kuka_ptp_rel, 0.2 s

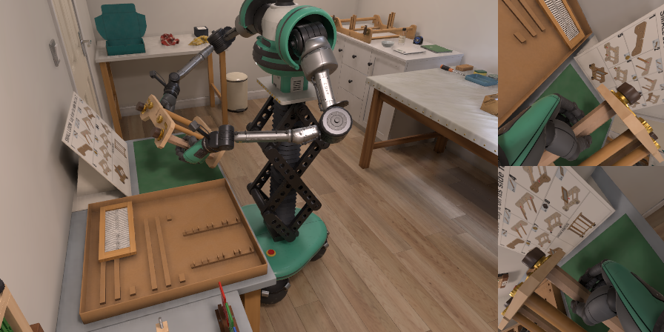R joints 41 55 -68 94 120 -27 60, 478 -83 153, -4 100 -6, 66 -2 -75, 18, tips 17 32 124, 20 65 125, 4 64 126, -13 65 121, -28 63 109. L joints -6 48 -11 109 84 -41 80, 447 167 158, 20 -98 -10, -62 -20 76, 18, tips 17 -30 124, 22 -64 125, 4 -64 125, -13 -65 121, -27 -62 109. Torso joints 363. Base. Camera 565 1252 750, -27 -80 -54, -95 32 0

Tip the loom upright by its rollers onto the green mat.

R: PTP_REL {A1 5.59, A2 0.75, A3 -5.82, A4 0.35, A5 -5.81, A6 -0.56, A7 11.45}
R: GRIP(2.7)
R: SET_thumb({thumb_x 0.0, thumb_y -1.0, thumb_z 0.3})
L: PTP_REL {A1 3.98, A2 0.52, A3 -3.30, A4 -0.20, A5 -5.61, A6 -3.66, A7 9.62}
L: GRIP(3.5)
L: SET_index({index_x -0.3, index_y 1.1, index_z -0.8})
